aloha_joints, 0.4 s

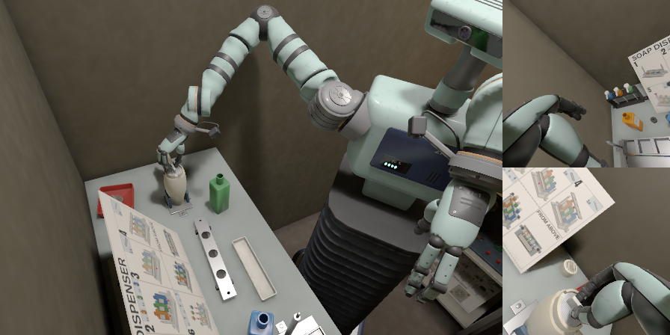R joints 74 137 -106 120 78 -26 49, 270 -592 165, 3 -2 -100, 90 -44 3, 6, tips 12 28 105, 18 48 106, 3 46 106. L joints 135 38 -90 87 127 -95 106, 466 -36 439, 0 0 -100, -100 0 0, 81, tips 13 10 103, 18 -89 104, 3 -89 105. Torso joints 304. Base. Camera 749 -174 767, -68 -25 -69, -43 90 9
[2.360, 0.670, -1.577, 1.525, 2.210, -1.651, 1.843, 1.00, 0.013, 0.010, 0.103, 0.018, -0.089, 0.104, 0.003, -0.089, 0.105, 1.285, 2.390, -1.850, 2.097, 1.360, -0.452, 0.850, 0.08, 0.012, 0.028, 0.105, 0.018, 0.048, 0.106, 0.003, 0.046, 0.106, 0.304, 0.000, 0.000, 0.000]

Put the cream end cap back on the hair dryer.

[2.360, 0.670, -1.577, 1.525, 2.210, -1.651, 1.843, 1.00, 0.013, 0.010, 0.103, 0.018, -0.089, 0.104, 0.003, -0.089, 0.105, 1.255, 2.422, -1.770, 2.105, 1.492, -0.493, 0.765, 0.25, 0.012, 0.023, 0.105, 0.018, 0.056, 0.106, 0.003, 0.056, 0.106, 0.304, 0.000, 0.000, 0.000]
